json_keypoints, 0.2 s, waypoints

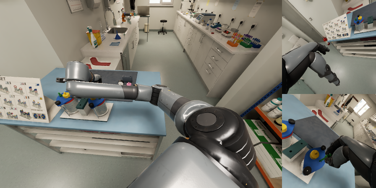R 619 -111 224, 2 1 -100, 80 -60 1, 5, tips 17 34 123, 25 58 124, 6 54 124, -14 43 56. L 371 481 404, 0 0 -100, -100 0 0, 96, tips 17 13 122, 29 -106 123, 6 -107 125, -18 -107 121. Base. Head -38 45. Camera 114 -50 629, 56 -44 -71, -62 -79 0
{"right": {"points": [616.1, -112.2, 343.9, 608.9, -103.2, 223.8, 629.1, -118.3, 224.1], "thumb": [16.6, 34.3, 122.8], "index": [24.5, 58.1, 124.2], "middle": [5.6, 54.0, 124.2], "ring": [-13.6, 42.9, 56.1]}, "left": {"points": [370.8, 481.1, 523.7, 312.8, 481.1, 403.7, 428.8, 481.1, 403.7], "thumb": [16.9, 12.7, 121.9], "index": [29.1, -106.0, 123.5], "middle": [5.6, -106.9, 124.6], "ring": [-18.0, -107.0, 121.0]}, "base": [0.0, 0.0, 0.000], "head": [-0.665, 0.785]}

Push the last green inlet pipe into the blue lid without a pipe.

{"right": {"points": [615.5, -110.6, 358.8, 611.4, -104.5, 238.6, 627.4, -116.5, 239.1], "thumb": [19.5, 57.0, 113.7], "index": [23.5, 44.4, 118.5], "middle": [5.6, 44.7, 118.6], "ring": [-13.3, 41.6, 57.2]}, "left": {"points": [371.2, 480.9, 523.3, 313.2, 480.9, 403.3, 429.2, 480.9, 403.2]}, "head": [-0.663, 0.785]}
